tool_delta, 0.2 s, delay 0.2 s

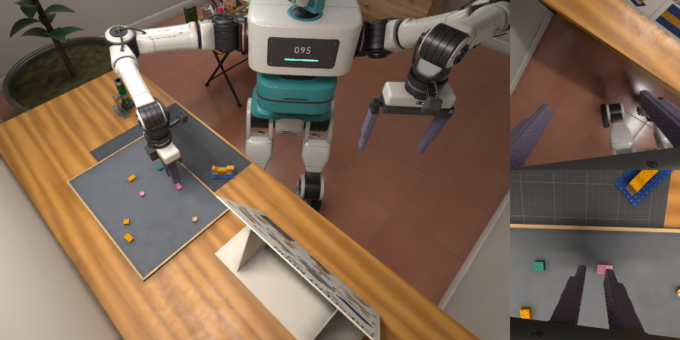R -262 810 588, 0 100 0, 62 0 -79, 27. L 327 566 502, 0 100 0, -100 0 7, 128. Base. Camera 1665, 0 80 60, 100 0 0

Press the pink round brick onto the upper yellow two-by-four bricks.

R440483504500499465500 L500500500 B500500500
